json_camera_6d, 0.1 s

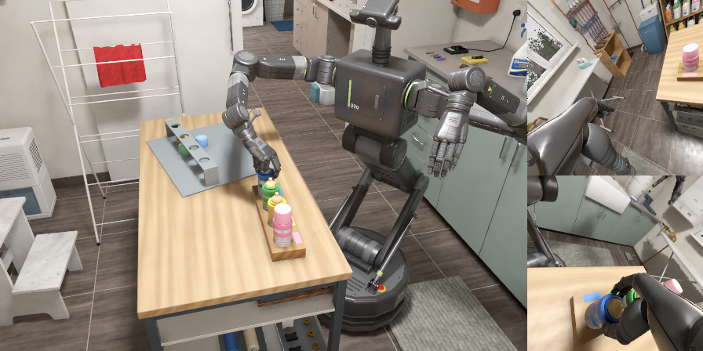R 8 -12 1511, 2 82 57, 85 29 -44, 50, tips 15 14 125, 24 80 125, 6 80 125, -10 43 56, -22 42 51. L 473 -41 1187, 2 83 55, 49 -49 72, 96, tips 15 12 123, 21 -106 124, 4 -106 125, -13 -107 122, -28 -104 102. Base. Camera 950, -2 -83 -55
{"right": {"position": [0.008, -0.012, 1.511], "rotation": [0.528, -0.488, 0.695, 0.849, 0.289, -0.442], "gripper": 0.050, "thumb": [0.015, 0.014, 0.125], "index": [0.024, 0.080, 0.125], "middle": [0.006, 0.080, 0.125], "ring": [-0.010, 0.043, 0.056], "little": [-0.022, 0.042, 0.051]}, "left": {"position": [0.473, -0.041, 1.187], "rotation": [-0.871, -0.261, 0.416, 0.490, -0.490, 0.721], "gripper": 0.096, "thumb": [0.015, 0.012, 0.123], "index": [0.021, -0.106, 0.124], "middle": [0.004, -0.106, 0.125], "ring": [-0.013, -0.107, 0.122], "little": [-0.028, -0.104, 0.102]}, "base": [0.000, 0.000, 0.000]}

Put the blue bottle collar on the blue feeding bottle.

{"right": {"position": [0.007, -0.013, 1.511], "rotation": [0.520, -0.492, 0.698, 0.854, 0.285, -0.435], "gripper": 0.051, "thumb": [0.015, 0.014, 0.124], "index": [0.024, 0.081, 0.125], "middle": [0.005, 0.081, 0.125], "ring": [-0.011, 0.043, 0.056], "little": [-0.022, 0.042, 0.050]}, "left": {"position": [0.472, -0.040, 1.186], "rotation": [-0.871, -0.260, 0.416, 0.490, -0.490, 0.721], "gripper": 0.096, "thumb": [0.015, 0.012, 0.123], "index": [0.021, -0.106, 0.124], "middle": [0.004, -0.106, 0.125], "ring": [-0.013, -0.107, 0.122], "little": [-0.028, -0.104, 0.102]}, "base": [0.000, 0.000, 0.000]}
